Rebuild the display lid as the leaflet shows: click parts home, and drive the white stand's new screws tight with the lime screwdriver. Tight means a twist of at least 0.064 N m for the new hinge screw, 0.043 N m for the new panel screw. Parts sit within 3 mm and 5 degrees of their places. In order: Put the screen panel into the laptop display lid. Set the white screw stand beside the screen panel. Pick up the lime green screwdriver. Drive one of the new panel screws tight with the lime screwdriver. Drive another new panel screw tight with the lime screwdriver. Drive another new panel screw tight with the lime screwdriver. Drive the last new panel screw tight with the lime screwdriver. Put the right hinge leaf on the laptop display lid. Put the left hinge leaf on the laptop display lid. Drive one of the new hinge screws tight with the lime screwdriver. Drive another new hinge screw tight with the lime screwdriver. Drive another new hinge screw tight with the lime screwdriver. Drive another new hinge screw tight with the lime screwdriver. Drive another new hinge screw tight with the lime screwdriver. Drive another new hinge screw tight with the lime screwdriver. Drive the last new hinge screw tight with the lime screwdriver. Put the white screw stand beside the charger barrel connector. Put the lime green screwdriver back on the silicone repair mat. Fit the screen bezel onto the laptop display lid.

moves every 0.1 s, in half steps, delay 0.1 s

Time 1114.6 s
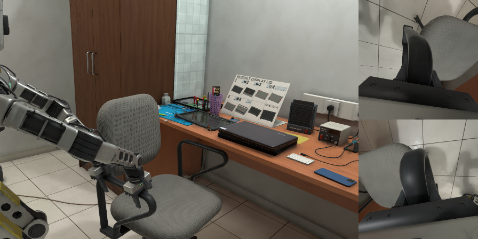C517 R470677525516596521443527422038e435587457 L430678554531595508556475579042e361598591

R500500500500500500540 L500500500500500500533
R500500500500500500522
hold
hold
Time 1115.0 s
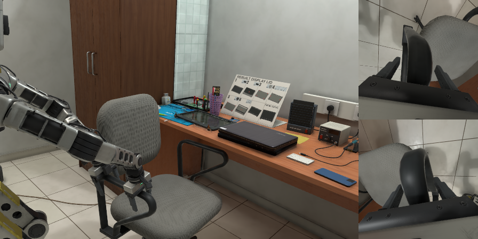C517 R470677525516596521443527422090e435587457 L430678554531595508556475579090e361598592

R501500498500498500500
R499500491499496502500 L501494504
R495488485 L500482506501498498500
R491464484 L491462501
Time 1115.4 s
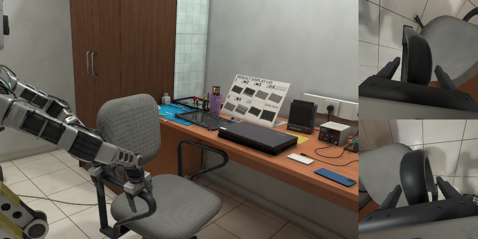C517 R470677524515597521444526421090e435586455 L430677555531595508556475579090e361597593

R489436483 L481438495500500500500
R488410481 L470412494
R485396477 L467398492
R485398477 L465400490
